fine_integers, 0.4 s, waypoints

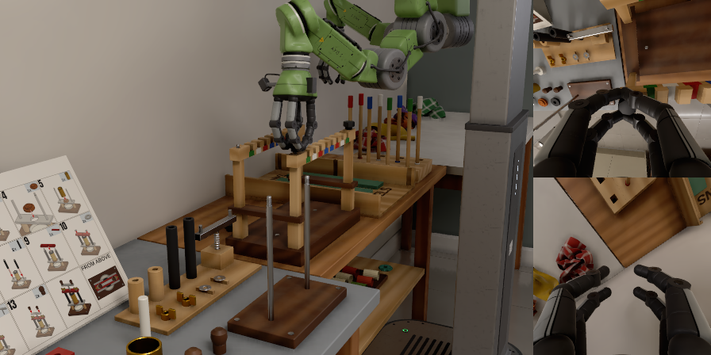R 504 -347 1037, 1 3 -100, 56 83 3, 33, tips 18 -25 146, 18 25 147, -18 24 146, -18 -25 147. L 181 598 1022, -5 18 -98, -17 -97 -17, 0, tips 20 3 145, 18 -6 145, -18 -3 146, -18 7 146. Base. Camera -407 1739 1301, 48 -84 -26, -87 -49 -2
50378,-34727,103739,9222,29987,554,3334,1811,-2464,14650,1842,2469,14679,-1842,2418,14649,-1842,-2462,14687,18057,59801,102226,-29520,2424,971,0,1987,345,14477,1842,-647,14482,-1842,-304,14606,-1842,689,14614,0,0,0

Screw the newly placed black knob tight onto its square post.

50370,-34703,103752,9226,30000,565,3288,1813,-2516,14649,1842,2491,14658,-1842,2339,14705,-1842,-2408,14661,18301,59715,102083,-28678,7122,540,0,1788,-1040,13694,1842,1577,13263,-1842,2202,13096,-1842,-1823,13206,-9,3,0
